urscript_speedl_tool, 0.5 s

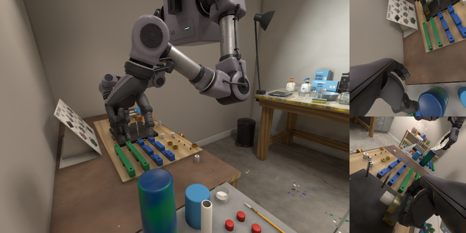R -349 327 926, 0 100 1, 54 1 -84, 48, tips 15 15 124, 23 78 125, 5 78 125, -12 43 56, -28 40 51. L -102 168 375, 16 93 -34, 86 -30 -41, 65, tips 15 -7 125, 24 -86 125, 5 -87 125, -11 -40 66, -27 -37 60. Base. Camera 466, -2 32 95, 100 5 0

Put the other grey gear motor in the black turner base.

speedl(in_tool([0.000, 0.001, 0.025, 0.00, 0.00, 0.00]), a=5) # right
rq_move(167) # right
set_thumb([0.000, 0.000, 0.000]) # right
set_index([0.000, 0.000, 0.000]) # right
set_middle([0.000, 0.000, 0.000]) # right
set_ring([0.000, 0.000, 0.000]) # right
set_little([0.000, 0.000, 0.000]) # right
speedl(in_tool([0.000, 0.000, 0.000, 0.00, 0.00, 0.00]), a=5) # left
rq_move(83) # left
set_thumb([0.000, 0.000, 0.000]) # left
set_index([0.000, 0.000, 0.000]) # left
set_middle([0.000, 0.000, 0.000]) # left
set_ring([0.000, 0.000, 0.000]) # left
set_little([0.000, 0.000, 0.000]) # left
set_base([0.000, 0.000, 0.000])
